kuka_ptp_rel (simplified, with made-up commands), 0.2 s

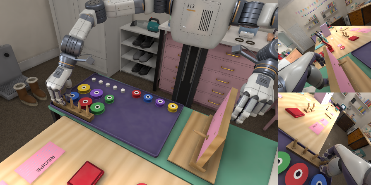R joints 76 53 -87 75 64 -48 34, 689 -374 44, 0 0 -100, 100 -5 0, 8, tips 15 32 124, 24 58 125, 6 53 125, -10 40 66, -21 39 59. L joints 110 63 -119 119 40 -43 81, 587 237 162, 28 -16 -95, -96 4 -29, 46, tips 15 -16 124, 24 -77 125, 7 -77 125, -10 -40 66, -21 -39 59. Torso joints 644. Base. Camera 1086 122 535, -73 -31 -60, -43 90 6

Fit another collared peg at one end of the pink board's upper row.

R: PTP_REL {A1 0.08, A2 0.01, A3 0.03, A4 0.07, A5 0.01, A6 -0.12, A7 0.01}
R: GRIP(0.3)
R: SET_thumb({thumb_x 0.1, thumb_y 2.5, thumb_z 0.0})
R: SET_index({index_x 0.0, index_y -2.8, index_z 0.1})
R: SET_middle({middle_x 0.0, middle_y -1.1, middle_z 0.3})
